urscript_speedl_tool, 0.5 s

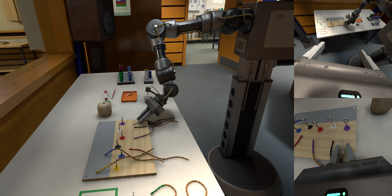R -44 474 779, -73 63 -27, -34 0 94, 20. L 710 35 508, -81 53 26, 34 7 94, 110. Camera 492, -1 42 91, 100 2 0

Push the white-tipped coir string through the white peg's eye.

speedl(in_tool([-0.005, 0.000, 0.003, 0.00, 0.00, 0.00]), a=5) # right
rq_move(209) # right
speedl(in_tool([0.000, 0.000, 0.000, 0.00, 0.00, 0.00]), a=5) # left
rq_move(0) # left
